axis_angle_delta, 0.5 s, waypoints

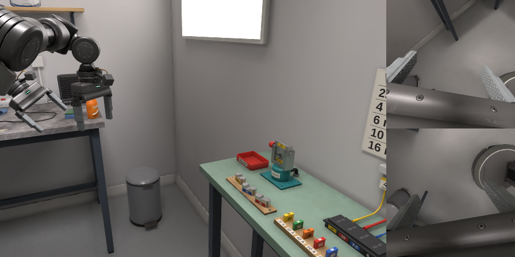R 512 -297 1103, 0 0 -100, -100 -9 0, 110. L 518 -76 1079, 37 -55 -75, -92 -9 -38, 110. Base. Camera -65 -957 1363, 82 46 -33, 48 -87 -1

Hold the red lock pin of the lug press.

right position: 0.0 -0.1 0.0; rotation: 0.95 -0.23 -0.22 0.1
left position: 0.0 -0.1 0.0; rotation: 0.96 0.18 0.20 0.1
base: 1.5 0.0 -1.9
